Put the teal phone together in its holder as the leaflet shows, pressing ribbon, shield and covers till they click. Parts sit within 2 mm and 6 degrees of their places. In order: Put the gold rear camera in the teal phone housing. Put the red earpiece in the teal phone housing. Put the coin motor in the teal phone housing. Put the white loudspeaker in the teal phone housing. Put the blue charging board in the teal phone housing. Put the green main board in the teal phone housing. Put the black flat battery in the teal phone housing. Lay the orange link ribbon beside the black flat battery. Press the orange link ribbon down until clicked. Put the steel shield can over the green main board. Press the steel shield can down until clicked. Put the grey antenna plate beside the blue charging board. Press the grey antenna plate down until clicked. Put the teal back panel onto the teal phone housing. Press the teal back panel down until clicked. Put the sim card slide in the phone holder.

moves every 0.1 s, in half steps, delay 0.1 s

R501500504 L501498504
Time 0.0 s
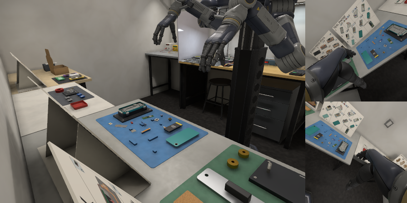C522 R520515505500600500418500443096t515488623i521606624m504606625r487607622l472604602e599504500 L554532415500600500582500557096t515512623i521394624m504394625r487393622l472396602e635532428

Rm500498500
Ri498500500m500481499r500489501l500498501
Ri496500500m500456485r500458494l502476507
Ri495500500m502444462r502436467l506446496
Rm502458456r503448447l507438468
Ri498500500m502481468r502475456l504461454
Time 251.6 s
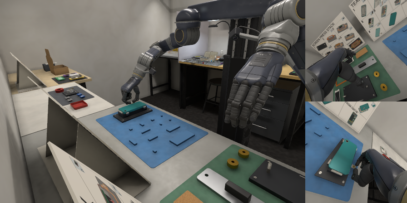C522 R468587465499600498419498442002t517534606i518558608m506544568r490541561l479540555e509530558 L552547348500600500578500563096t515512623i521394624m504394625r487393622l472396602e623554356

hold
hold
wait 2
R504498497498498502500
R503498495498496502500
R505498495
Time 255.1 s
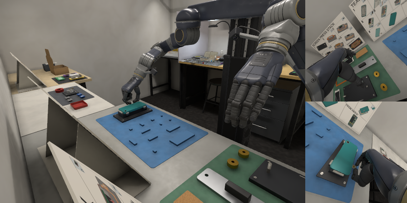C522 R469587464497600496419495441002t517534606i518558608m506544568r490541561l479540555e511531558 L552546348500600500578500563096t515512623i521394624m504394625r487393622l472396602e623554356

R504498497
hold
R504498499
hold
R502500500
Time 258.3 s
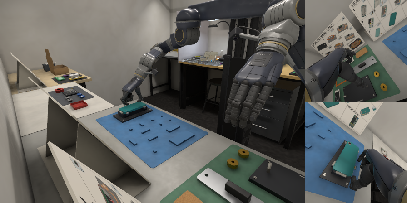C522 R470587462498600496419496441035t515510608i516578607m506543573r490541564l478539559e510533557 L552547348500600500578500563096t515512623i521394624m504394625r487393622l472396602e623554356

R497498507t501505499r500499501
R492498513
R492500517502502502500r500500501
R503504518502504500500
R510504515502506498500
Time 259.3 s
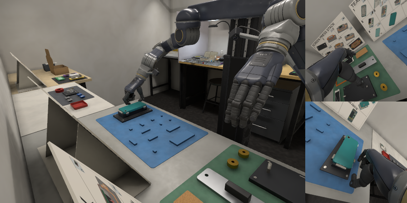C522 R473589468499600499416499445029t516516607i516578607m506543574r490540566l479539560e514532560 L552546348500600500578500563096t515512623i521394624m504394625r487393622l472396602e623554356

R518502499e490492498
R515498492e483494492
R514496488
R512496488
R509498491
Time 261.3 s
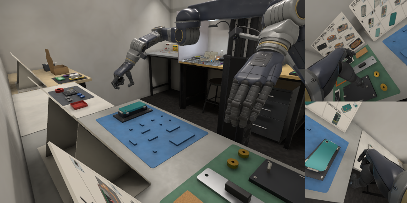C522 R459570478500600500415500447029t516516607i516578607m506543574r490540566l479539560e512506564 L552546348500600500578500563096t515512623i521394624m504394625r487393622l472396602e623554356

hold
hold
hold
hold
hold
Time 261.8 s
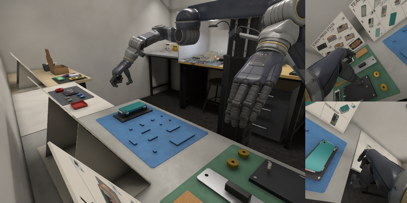C522 R457568479500600500415500448029t516516607i516578607m506543574r490540566l479539560e513505564 L552546348500600500578500563096t515512623i521394624m504394625r487393622l472396602e623554356

hold
hold
R502498500
hold
hold
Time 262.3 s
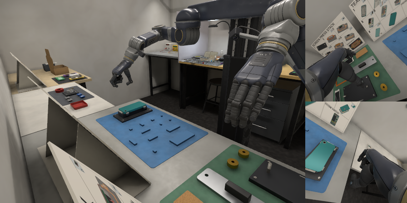C522 R457568479500600500415500448029t516516607i516578607m506543574r490540566l479539560e513505564 L552546348500600500578500563096t515512623i521394624m504394625r487393622l472396602e623554356

done
